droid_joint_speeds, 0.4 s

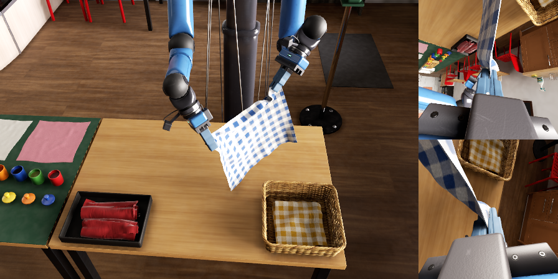R joints -11 34 74 28 -85 -111, 670 6 312, 25 52 -82, 75 43 50, 6. L joints 15 -1 139 37 -103 134, 467 181 408, 56 -46 -69, 73 66 14, 2. Torso joints 832. Base. Camera 1448 169 1156, -68 -15 -72, -18 98 -3

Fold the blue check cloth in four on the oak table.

[-0.17, 0.05, 0.21, -0.27, -0.12, -0.13, 0.95, 0.36, -0.30, 0.08, 0.04, 0.14, -0.29, 1.00, 0.000, 0.000, 0.000, 0.000]
